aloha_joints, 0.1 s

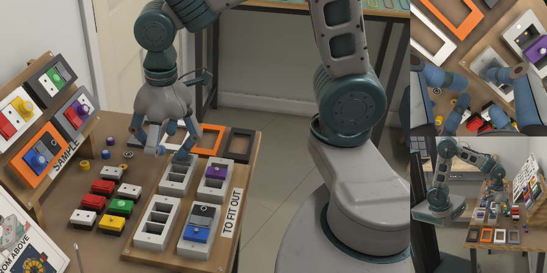R joints 52 -78 10 115 0 55 -81, 462 15 917, -1 -1 -100, -30 95 0, 48, tips 0 -33 129, 31 0 157, 0 34 127, -33 0 158. Torso joints 553. Base. Camera 37 584 1453, 41 -70 -58, -86 -51 0
[0.904, -1.357, 0.178, 2.014, 0.000, 0.960, -1.422, 0.30, 0.000, -0.033, 0.129, 0.031, 0.000, 0.157, 0.000, 0.034, 0.127, -0.033, 0.000, 0.158, 0.553, 0.000, 0.000, 0.000]

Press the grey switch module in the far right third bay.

[0.883, -1.347, 0.172, 1.984, 0.004, 0.985, -1.412, 0.30, 0.000, -0.033, 0.129, 0.034, 0.000, 0.160, 0.000, 0.033, 0.128, -0.033, 0.000, 0.159, 0.553, 0.000, 0.000, 0.000]
